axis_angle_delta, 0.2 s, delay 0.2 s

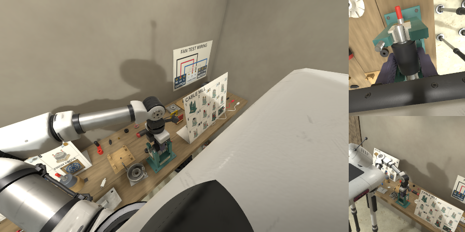R 503 -199 131, 0 1 -100, -100 -1 0, 39. Base. Camera 232 -55 607, 54 -48 -69, -66 -75 0

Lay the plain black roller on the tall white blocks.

position: -0.1 0.1 -0.1; gripper: 5.4
base: 0.0 0.0 0.0
